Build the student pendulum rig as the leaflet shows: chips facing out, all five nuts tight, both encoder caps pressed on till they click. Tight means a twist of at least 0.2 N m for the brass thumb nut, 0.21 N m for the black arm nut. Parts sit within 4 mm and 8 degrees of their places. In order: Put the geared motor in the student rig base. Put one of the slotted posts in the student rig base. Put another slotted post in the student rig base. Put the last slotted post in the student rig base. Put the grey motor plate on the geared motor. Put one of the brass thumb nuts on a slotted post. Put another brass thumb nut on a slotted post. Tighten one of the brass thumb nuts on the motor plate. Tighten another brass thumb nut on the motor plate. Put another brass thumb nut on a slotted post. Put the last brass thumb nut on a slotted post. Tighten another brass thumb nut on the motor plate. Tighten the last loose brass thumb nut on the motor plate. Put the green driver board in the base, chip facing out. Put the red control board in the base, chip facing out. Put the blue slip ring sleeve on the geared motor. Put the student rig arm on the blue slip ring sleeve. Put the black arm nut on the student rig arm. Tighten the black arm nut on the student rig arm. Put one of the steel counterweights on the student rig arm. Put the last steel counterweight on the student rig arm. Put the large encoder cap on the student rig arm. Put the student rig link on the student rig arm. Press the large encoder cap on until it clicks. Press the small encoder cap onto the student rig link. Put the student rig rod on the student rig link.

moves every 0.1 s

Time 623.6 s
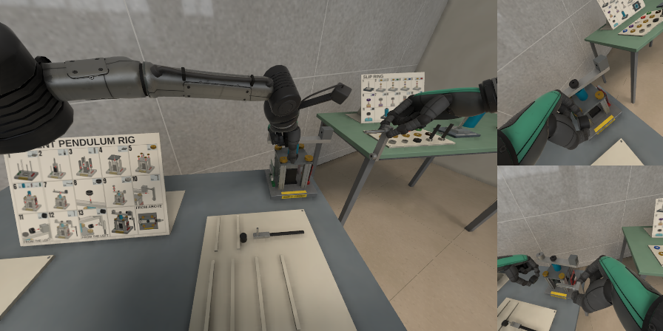C535 R582540341432573502500498600005t515533624i516560625m507545563r490543556l478542551e623521233 L529562348518598498488500401011t515472624i516434625m506456565r490458558l478459552e439505288 E506521

hold
hold
R502503510 L499499500
R504506521 L498499500
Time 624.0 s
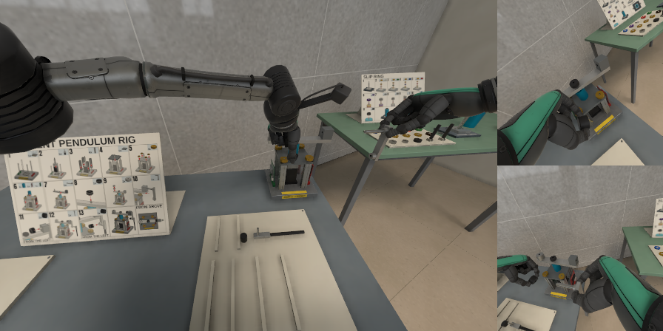C535 R582540342432573502500498600005t515533624i516560625m507545563r490543556l478542551e622521234 L528562348517598498488500401011t515472624i516434625m506456565r490458558l478459552e439505289 E506521

R505510532
R507512539 L499500500
R509514544499500499500
R509514545e471512549
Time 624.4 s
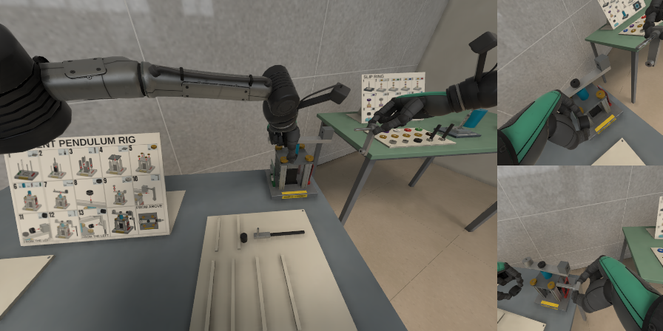C535 R586545358432574500499499600005t515533624i516560625m507545563r490543556l478542551e615521250 L528562348517598498488500401011t515472624i516434625m506456565r490458558l478459552e439505288 E506521

R506513541t502513497i502487496e468515546
R504513536e464516544
R498512527e467515536
R490516515e484514518
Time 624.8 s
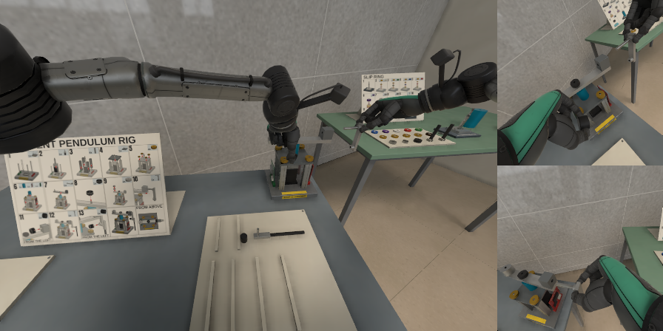C535 R587552373432574500499500600005t515533625i515561625m507545563r490543556l478542551e600528268 L528563348517598498488500401011t515472624i516434625m506456565r490458558l478459552e439505288 E506521

R488513506e499507504
R493507501e504503500
R498500500500500500500
hold
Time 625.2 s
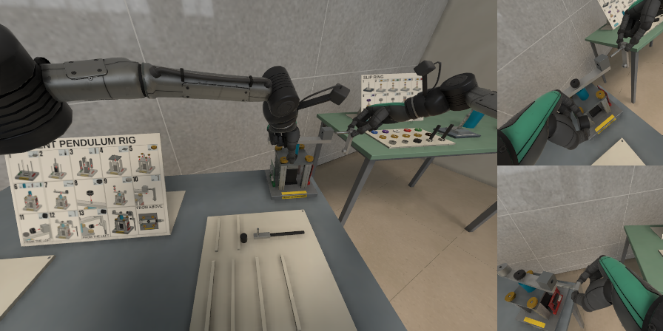C535 R584555374433574500500500600005t515533625i515561625m507545563r490543556l478542551e600530269 L528563348517598498488500401011t515472624i516434625m506456565r490458558l478459552e439505289 E506521

hold
hold
R498499499500501501500
R495499499500502502500
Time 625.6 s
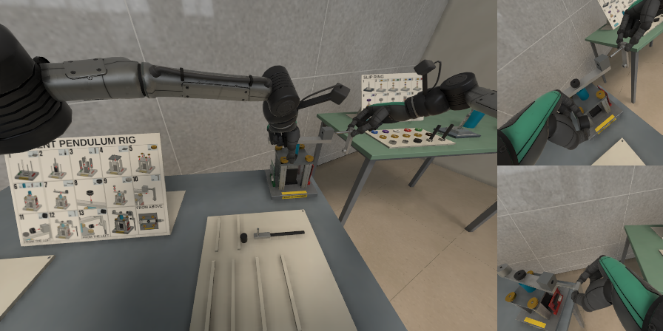C535 R583555374432574500500500600005t515533625i515561625m507545563r490543556l478542551e600530268 L528563348518598498488500401011t515472624i516434625m506456565r490458558l478459552e439505288 E506521

R494500499500502502500
R494500499500502502500
hold
R499499500
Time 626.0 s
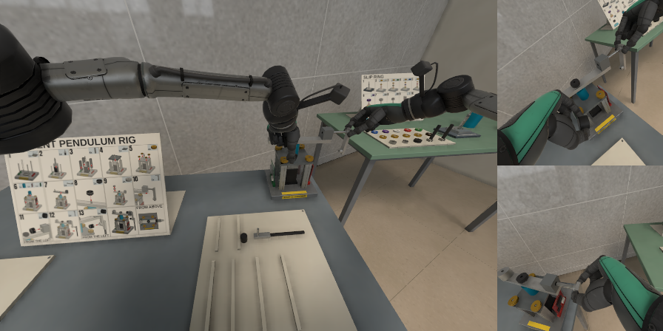C535 R581555374430572502503500600005t515533625i515561625m507545563r490543556l478542551e603530266 L528563348518598498488500401011t515472624i516434625m506456565r490458558l478459552e439505288 E506521

hold
hold
R499499499
R498499499
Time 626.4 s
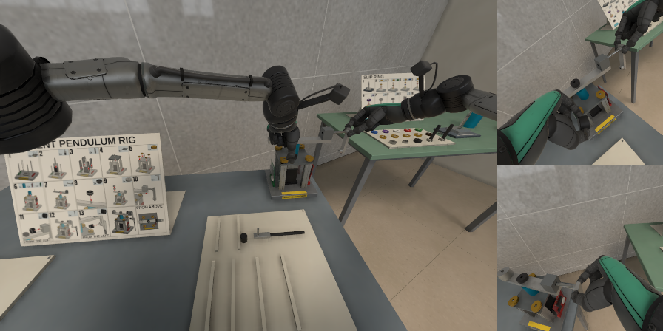C535 R581555374430572502502500600005t515533625i515561625m507545563r490543556l478542551e603530267 L528563348518598498488500401011t515472624i516434625m506456565r490458558l478459552e439505288 E506521

R498499500
R498499500t503513496
R498499500
R498499499
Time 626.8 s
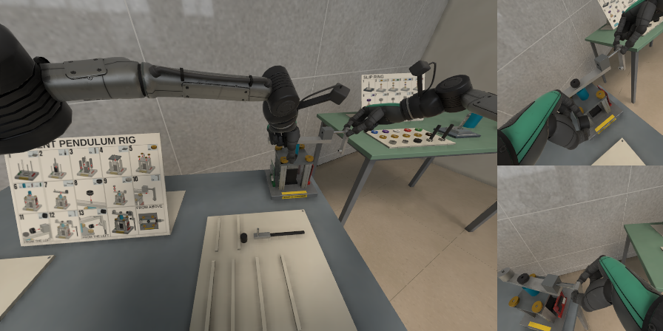C535 R580555374430572502502500600005t516533625i515561625m507545563r490543556l478542551e603530266 L528563348518598498488500401011t515472624i516434625m506456565r490458558l478459552e439505288 E506521

R498499499
hold
R499500500
hold
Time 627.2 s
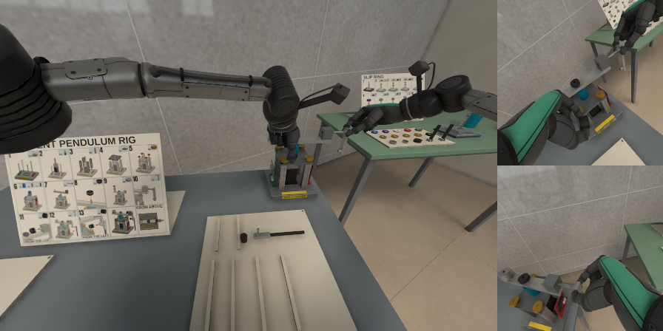C535 R580555374430572502502500600005t516533625i515561625m507545563r490543556l478542551e603530266 L528563348518598498488500401011t515472624i516434625m506456565r490458558l478459552e439505288 E506521

hold
hold
R498499500501500500500
R497499500501499500500
R497500500501499501500
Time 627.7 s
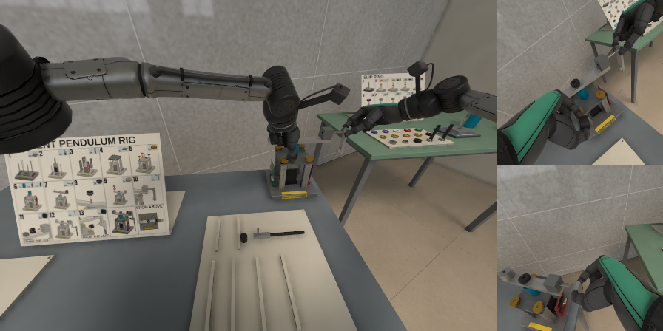C535 R579555375430572502502499600005t516533625i515561625m507545563r490543556l478542551e603530266 L528563348518598498488500401011t515472624i516434625m506456565r490458558l478459552e439505288 E506521

R496500500501499502500t501513496
R496501500502499501500
R496500499501499501500
R497500499
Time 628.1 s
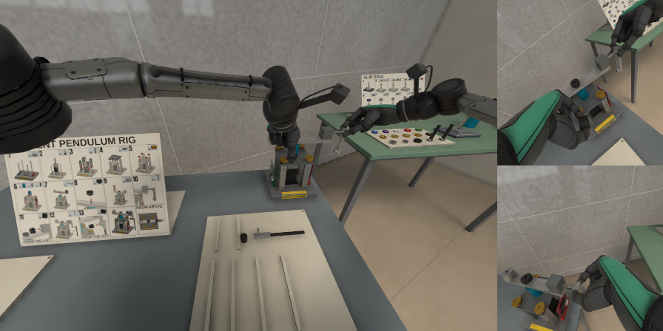C535 R577555375429571502500497600005t516533625i515561625m507545563r490543556l478542551e603531266 L528563348518598498488500401011t515472624i516434625m506456565r490458558l478459552e439505288 E506521

hold
hold
hold
R496499500500499499500
R491499500
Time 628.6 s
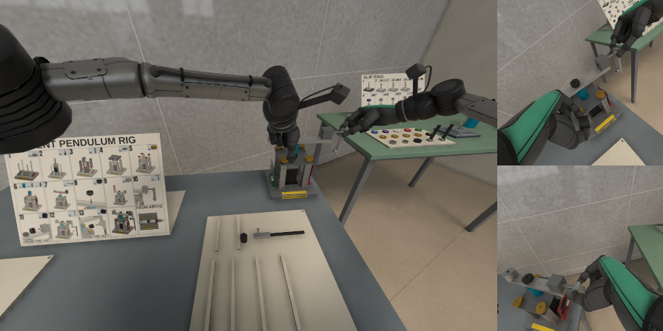C535 R576556375429571502500497600005t516533625i515561625m507545563r490543556l478542551e603531266 L528563348518598498488500401011t515472624i516434625m506456565r490458558l478459552e439505288 E506521

R489499500500499499500
R489500500500499499500
R490500500
R491500500
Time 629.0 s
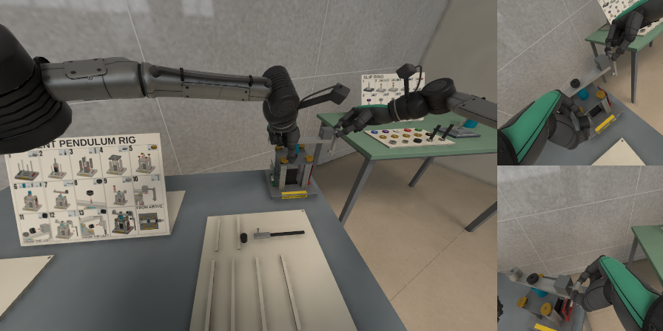C535 R572556375430571501498497600005t516533625i515561625m507545563r490543556l478542551e602531267 L528563348518598498488500401011t515472624i516434625m506456565r490458558l478459552e439505288 E506521

R493499500
R494499500
hold
hold
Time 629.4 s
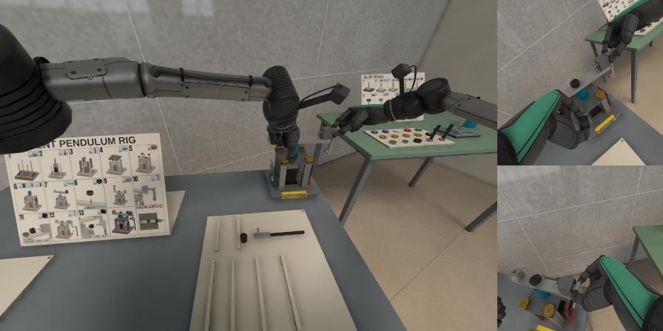C535 R570555375430571501498497600005t516533625i515561625m507545563r490543556l478542551e602531267 L528563348518598498488500401011t515472624i516434625m506456565r490458558l478459552e439505288 E506521

R499500499
hold
hold
R499500501500499499500t500513496i502487496
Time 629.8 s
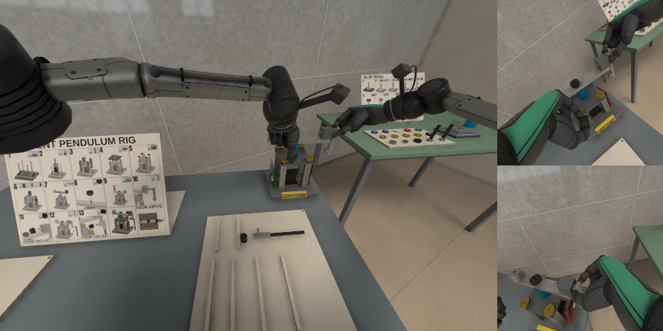C535 R570555375430571501498497600005t516533625i515561625m507545563r490543556l478542551e603531267 L528563348518598498488500401011t515472624i516434625m506456565r490458558l478459552e439505288 E506521

R499500502500498499500
R498500502500498500500
R499500502500498500500
R499500502500498500500
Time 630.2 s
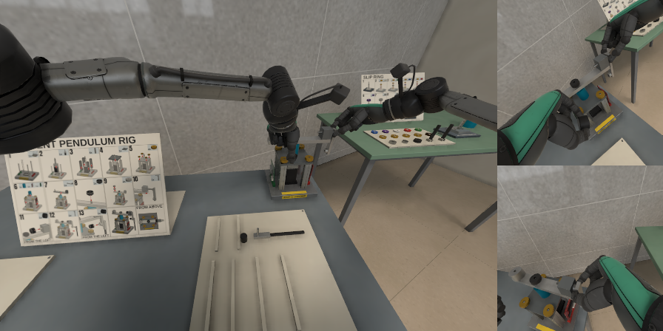C535 R569556376431572499495498600005t515533625i515561625m507545563r490543556l478542551e600531269 L528563348517598498488500401011t515472624i516434625m506456565r490458558l478459552e439505288 E506521

R499500502500498500500
R499499502500498500500
R498499502
R499500502500498500500
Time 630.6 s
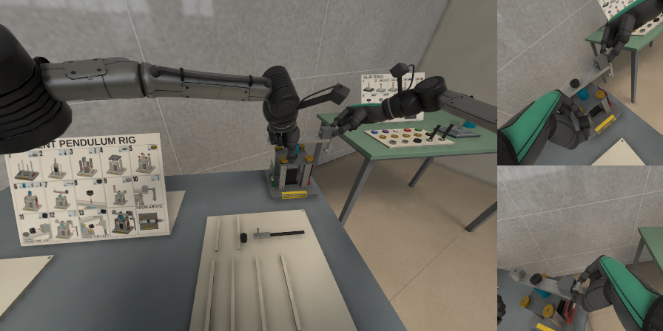C535 R569555376430572497493498600005t515532625i516560625m507545563r490543556l478542551e598531271 L528563348517598498488500401011t515472624i516434625m506456565r490458558l478459552e439505288 E506521

R499500502
R499500503500498500500
hold
hold
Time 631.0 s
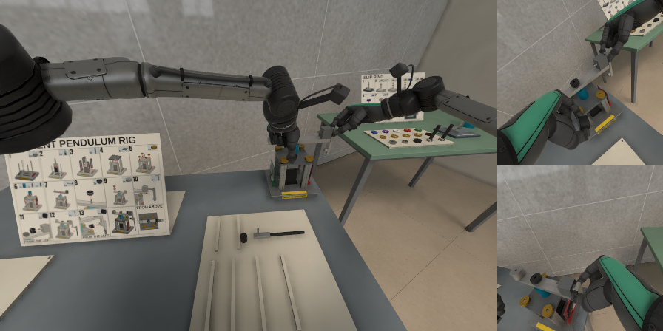C535 R570556377431572495491498600005t515532625i516560625m507545563r490543556l478542551e594531273 L528563348518598498488500401011t515472624i516434625m506456565r490458558l478459552e439505288 E506521

R499499500
hold
hold
R498500500t500511497i501492498 L503496506502499497500
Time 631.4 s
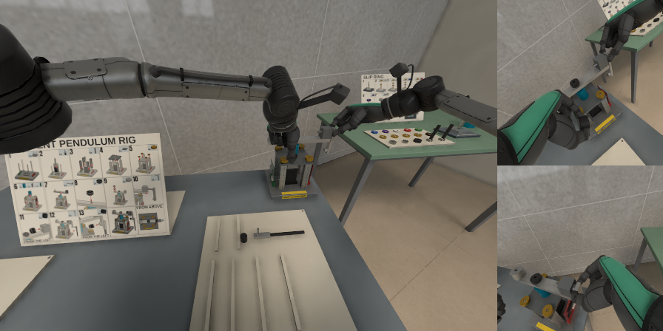C535 R569556377431572495491498600005t515532625i516560625m507545563r490543556l478542551e594531273 L528562348518598498488500401011t515472624i516434625m506456565r490458558l478459552e439505288 E506521

R499500500t500504499i500497499 L508492513503498493500
R502499500t500499500i500501500 L513489519505497489500
R505498500t500499500i500501500 L515488523506496486500
R507498500500501500500t500499500i500502500 L517487525507496484500
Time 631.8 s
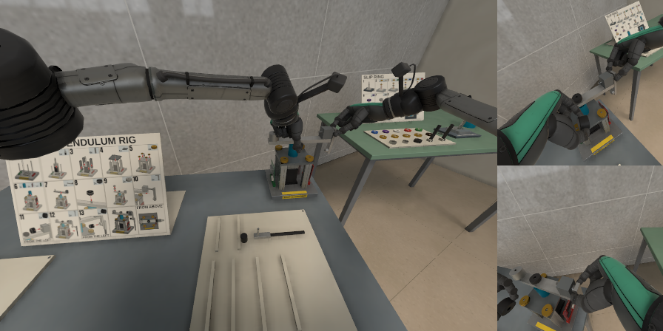C535 R571555377431572495491498600009t515529625i516561625m507545563r490543556l478542551e594531273 L534558357534594507494509401011t515472624i516434625m506456565r490458558l478459552e440507289 E506521

R509498500t500498500i500503500 L518486525507497484500e507506503
R509498500t500495499i500506500m500500502r500499502l500499501 L519485525507497484500
R507498500t500504499i500497500m499498512r500498510l501497509 L519485526507496484500
R504498500t500503499 L519490526507496484500
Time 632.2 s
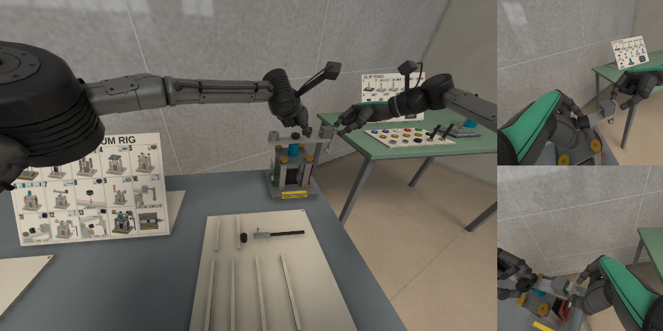C535 R574555377430572496492498600009t515529624i516563626m506543570r490540562l478539556e593531274 L543551369553583517502519402011t515472624i516434625m506456565r490458558l478459552e444511291 E506521

Rt500502500l501499506 L518496524507496485500
Ri501495500 L515509516505497490500
R500499500t500504499i500497499m500501500 L510518508
R499499500t500502500i500498500 L505515503t500493499i501508498
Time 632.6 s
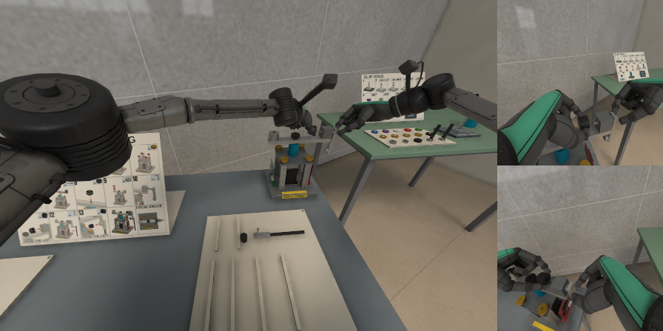C535 R574555377430572496492498600004t515532624i516557625m506544574r490541566l478539559e592531274 L549556375562575523507524403011t515472624i516434625m506456565r490458558l478459552e449517293 E506521

R497499499t500504500i500499500 Le502502500
R496499499t499503501 L500500499500500499500
R496500499t499504500i500499500
Rt500502499i500498499
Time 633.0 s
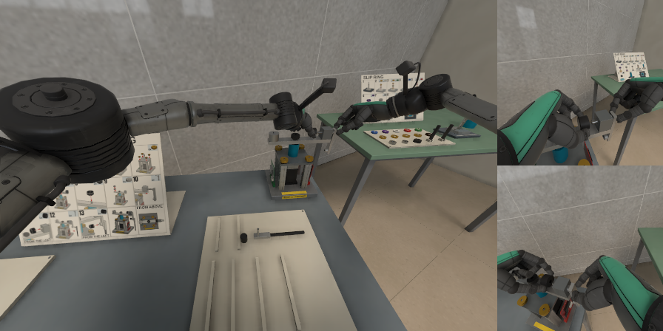C535 R573555377430572496492498600000t514535624i516557625m506544574r490541566l478539559e593531274 L549556375562575523508524403011t515472625i516435625m506456565r490458558l478459552e450518293 E506521

Rt501506498i501493498m500500498r500500499l501501499
Rm500500497r500500497l501500497
R499499499t501503499m500500497l501500497
Rm500500497r500500497
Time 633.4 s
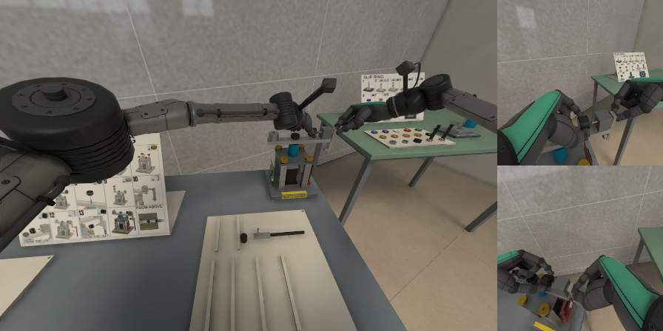C535 R573555377430572496492498600000t515538623i517552624m506544571r490541563l479539557e593531273 L549556375562575523508524403011t515472625i516435625m506456565r490458558l478459552e450518293 E506521

Rm500500497r500500497l500500498
Rm500500497l500501498
Rm500500497r500501498
R499499500r500501498l500501499 L499499500
R498499500l500501499
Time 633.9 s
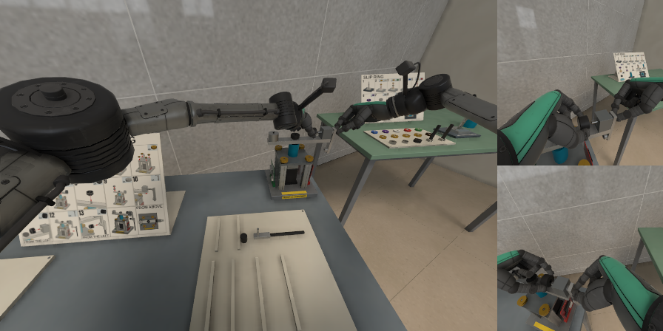C535 R573555377430572496492498600000t515537623i517552624m506544567r490541560l478540554e593531273 L549556375562575523508524403011t515472625i516435625m506456565r490458558l478459552e449518293 E506521

hold
Rt500503499m500500499
Rt500505499i500497499r500501499l500500499
Rt501506498i501495498m500500498r500501498l500501498
Rt501508498i501493498m500500497r500501498 L501499499
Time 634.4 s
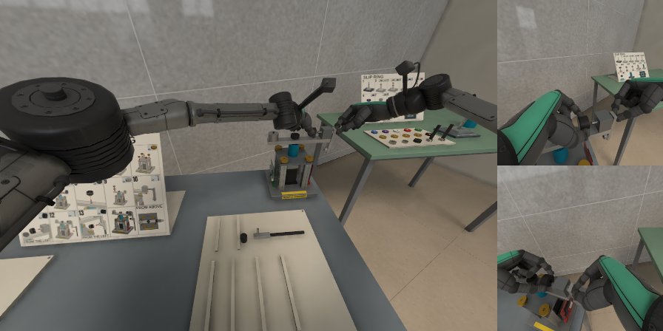C535 R573555377430572496492498600000t515537623i517552624m506544565r490542558l478541552e593531273 L549556375562575523508524403011t515472625i516435625m506456565r490458558l478459552e449518293 E506521

Rt501509497i501492497r500501498 L503500497
Rt501510497 L504500496
Rt501508497i501493497m500501499l500500499 L504500497
Rt501507498i501495498 L503499499
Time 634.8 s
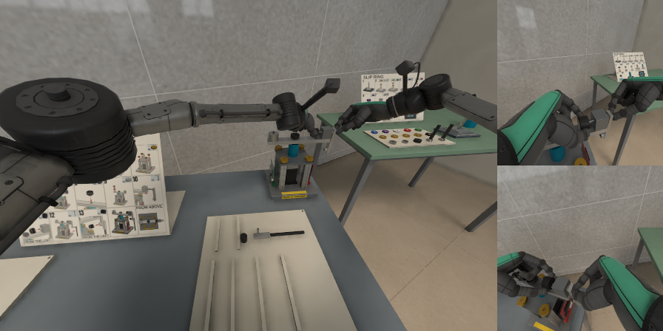C535 R573555377430572496492498600000t515537624i517552624m506545563r490543556l478542551e593531273 L551556374562575523508524403011t515472625i516435625m506456565r490458558l478459552e450518293 E506521

Rt501506498r500500499 L503499500
Rt501505498i501496498 L502499500
L501499500t502492498
Rl501500500
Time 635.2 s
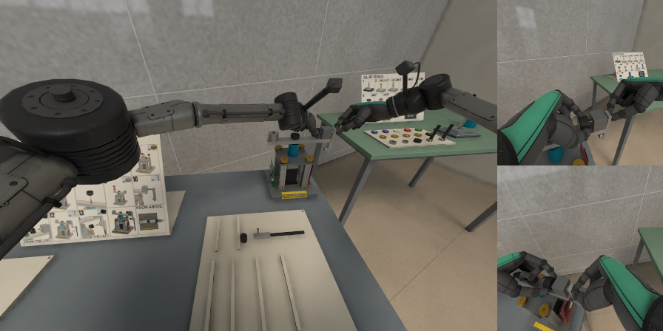C535 R573555377430572496492498600000t515537623i517552624m506545563r490543556l478542551e593531273 L552556374562575523508524403011t515472625i516435625m506456565r490458558l478459552e451519293 E506521

Rt501508497i501493497 L500499499
Rt501510497i501492497
hold
hold
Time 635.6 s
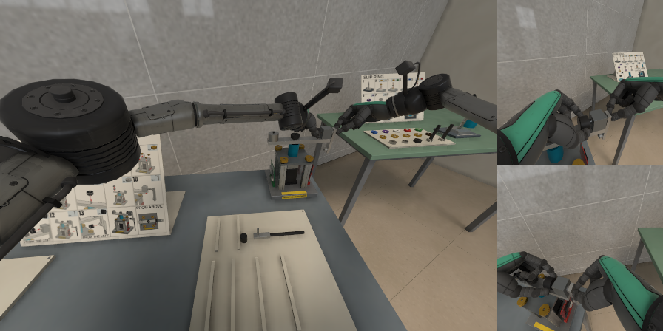C535 R573555377430572496492498600000t515538623i517552624m506545563r490543556l478542551e593531273 L552556374562575523508524403011t516472625i516434625m506456565r490458558l478459552e452519293 E506521

L500499500
L501499500
L502499499
hold
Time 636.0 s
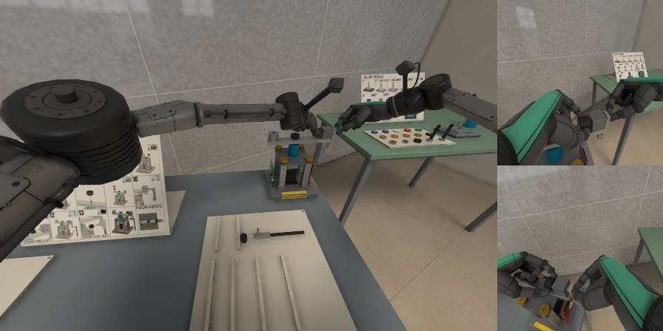C535 R573555377430572496492498600000t515538623i517552624m506545563r490543556l478542551e593531273 L553556374562575523508524403011t516471625i516434625m506456565r490458558l478459552e452519293 E506521

L502499500
Rt501508497 L502499500
L502499499
L501499499
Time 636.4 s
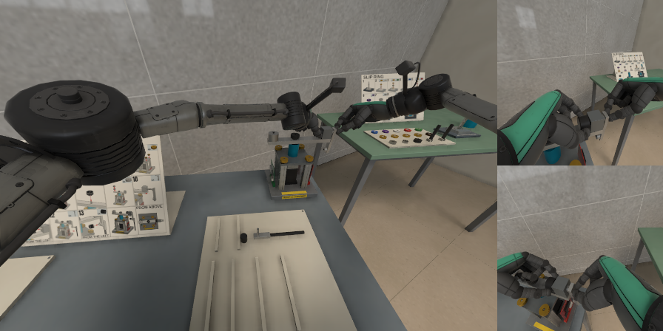C535 R573555377430572496492498600000t515538623i517552624m506545563r490543556l478542551e593531273 L554556374562575523508524403011t516471625i516434625m506456565r490458558l478459552e453519293 E506521

L501499500
hold
hold
Rt501510497
Lt501495499i500506499
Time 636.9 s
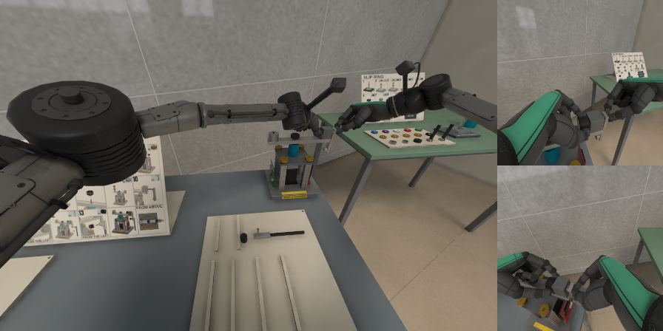C535 R573555377430572496492498600000t515538623i517552624m506545563r490543556l478542551e593531273 L554556374562575523508524403011t515472625i516435625m506456565r490458558l478459552e454519293 E506521

R499499499 Lt500498500i500502500
R500499499 L499499499t500501500i500499500
R500500498 L496499499t500501500e496496499
Rt501507497i501493497 L493499499t500502500i500498500e495495500
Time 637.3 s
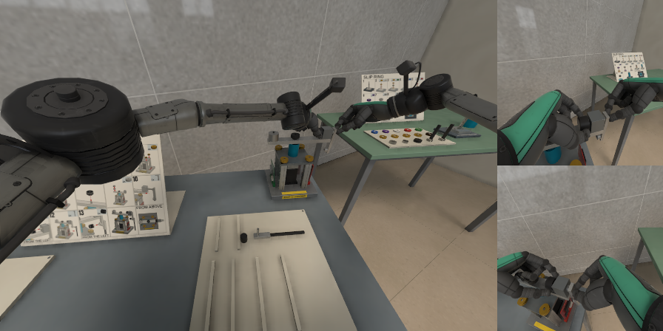C535 R573555377430572496492498600000t515538623i517552624m506545563r490543556l478542551e594531273 L553556374562575523508524403014t515473625i515433626m506456565r490458558l478459552e453518293 E506521

R499501499t501503499i501497499 L491498500t500502500i500498500
R498500499t500502499i500498499m500499501r500500501l500500501 L490498500t500506500i500495500m500500502r500501501l500500501
Rt500503499m500499502 L490498500m500501505r500500503
Rt500504499i500496499 L491499499m500500506r500500504l501503503
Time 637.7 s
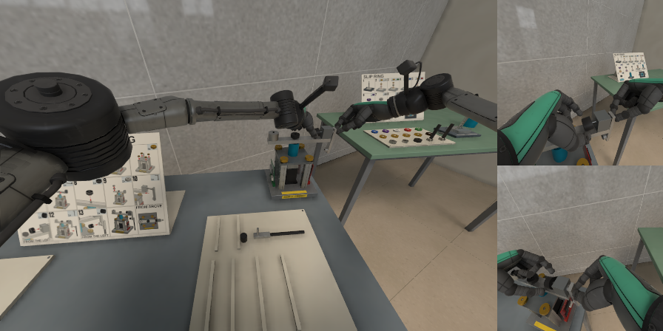C535 R573555376430572496492498600000t515538623i517552624m506545564r490543557l478542552e595531272 L549555374562575523508524403021t515479625i515428626m506457568r490458559l478459553e449517293 E506521

Rt500505498i501495498m501500500 L494499499m500500506r500500504l501502505
Rt500507498i501493497m500500499 Lm500500504r500500503
Rt501508498i502492497r500500499 L499499500m500500502
Rt501509497i502491496m500500499l500500499 Lt500495500i499503500m500500502r500502503l500500502
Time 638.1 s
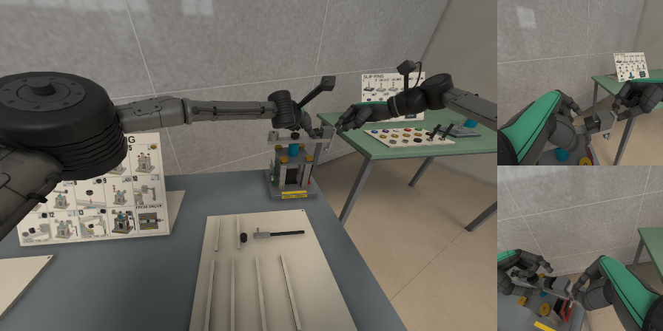C535 R573555376430572496492498600000t516538624i517552624m506545564r490543557l478542552e595531272 L548555374562575523508524403022t515479625i515428626m506457573r490458563l479461558e448517293 E506521

Lt500493500i499506500r500502503l500500502
Li500506500
Lt500494500i500506500
Lt500495500i500506500
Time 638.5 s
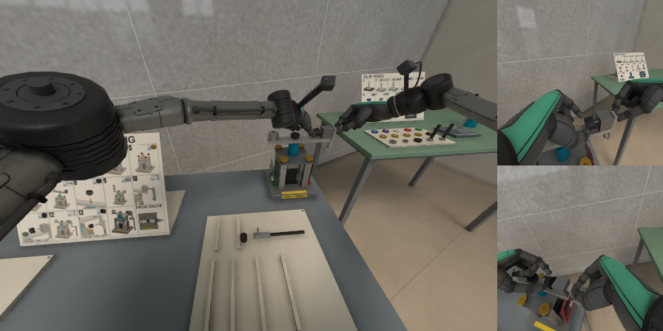C535 R573555376430572496492498600000t516538623i517552624m507545563r490543556l478542551e595531272 L548555374562575523508524403011t515472625i515434626m506457574r490460566l478461560e448517293 E506521

Lt500495500i500506500
Lt501500500i501507500
Lt501498499
Lt501493498i501505498m500500499r500500499
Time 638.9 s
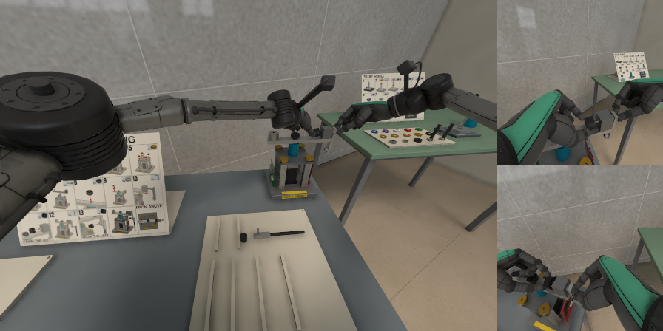C535 R573555376430572496492498600000t516538623i517552624m507545563r490543556l478542551e595531272 L548555374562575523508524403007t515471625i516440626m506457574r490460566l478461560e448517293 E506521

Lt501489497i501506497m500500497r500500497l501499498
Lt501491498i501506497
Lt501494499i501504499m500500497r500500497l501500497
Li500502500m500500497r500500497l500500498
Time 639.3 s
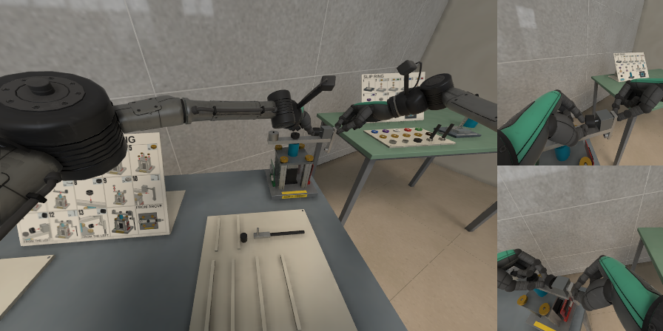C535 R573555376431572496492498600000t516538623i517552624m507545563r490543556l478542551e595531272 L548555374562575523508524403000t515464623i517446624m506456571r490460563l479461557e448517293 E506521

L502500500m500500497l500500498
L504500500m500500497r500499498l500499498
L506500500t501495499i500502500
L506500500
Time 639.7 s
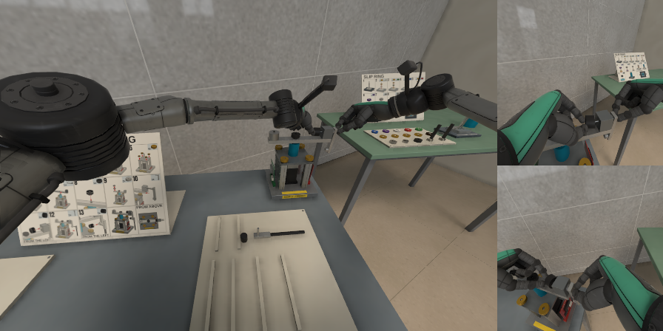C535 R573555377431572496492498600000t515538623i517552624m507545563r490543556l478542551e595531272 L549555374562575524508524403000t514463624i517447624m506456568r490459560l479460555e449517293 E506521

L506500500
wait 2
R495500500
hold
R493500499 L508500499
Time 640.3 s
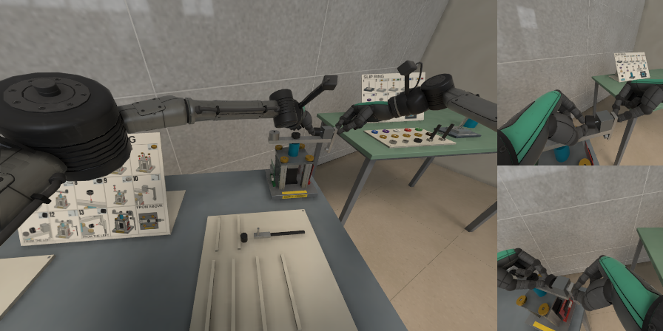C535 R573555377431572496492498600000t515538623i517552624m507545563r490543556l478542551e595531273 L549555374562575524508524403000t514464624i517448624m506456568r490459560l479460555e449517293 E506521

R491500499 L510501499
R489500499 L512501498
R488500499 L513501498t502492498i500503499
L513501498t502491498i500504499m500500499r499499499l500500499
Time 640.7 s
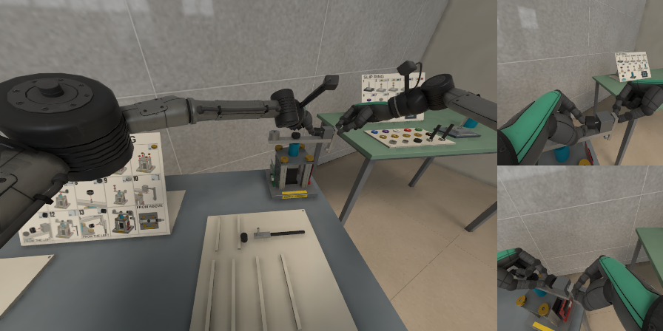C535 R573555377431572497493498600000t514538623i517553624m507545563r490543556l478542551e596531272 L549555375561575524509524403000t513464624i517449624m506456568r490459560l479460555e450517293 E506521

R488500500 Lt503490497i501505498m500499498r499499498
R490500500 L510501498t503488497i501506498m500499498l500499498
R493500500 L507501497t503487496i501507497m500499498r500499498
R496500500500498501500 L504501498
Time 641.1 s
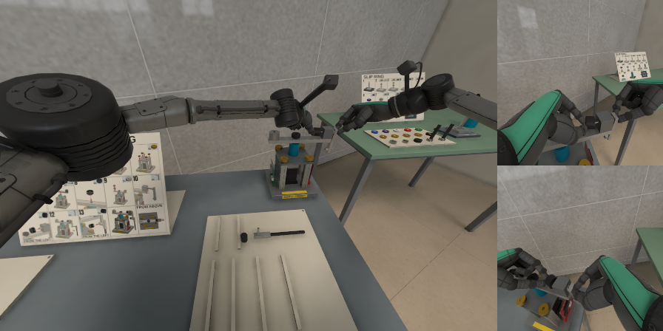C535 R573555377431572497493498600000t514538623i517552624m507545563r490543556l478542551e596531272 L549555374562575524509524403000t513461623i517449624m506455565r490458558l478459553e449517293 E506521

R498500500 L502501498m500500498r500499498l500500498
L501501498
Lt503492498i501505498e501497499
Re499496500 Lt503498499i500499500m500501501r500501502l501500501
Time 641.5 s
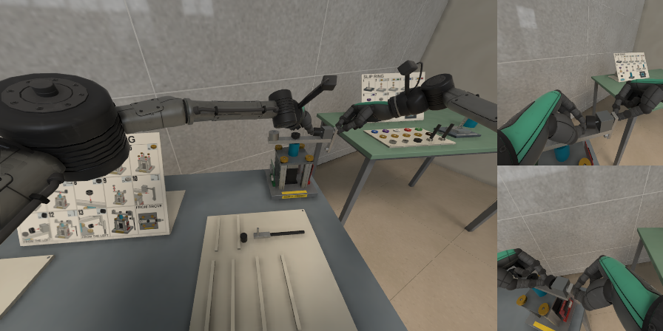C535 R573554376431572496492498600000t515540623i517551623m507545563r490543556l478542551e595531272 L548555374562575523508524403000t513460623i517450623m506455564r490457556l478459551e449517293 E506521

Lt503510501i499487502m500501506r500503504l501501503
Rt500500502i498507502m499499511r500497510l501497509 Lt502518501i498479502m500501509r500502508l501502507
Lt502518501i498480501r500501507l500501504
Rt500501501r500499508 Li499489500m500500505
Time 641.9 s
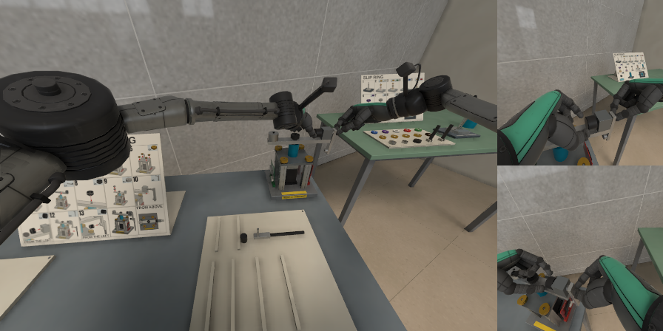C535 R573555377430572496492498600000t515540624i516555625m506543572r490540564l479539558e594531273 L549556374562575523508524403017t515476624i515431625m507456572r490460564l479461557e449517293 E506521

Ri500501500 Lt500504500r500500502l500500502
Rt501505498i501494498m500500499r500501500l500501500 Ll501501503
Rt502510497i502490497m500500497r500500497l501500497 Lr500500501
Rt502510497i501491497l501500497
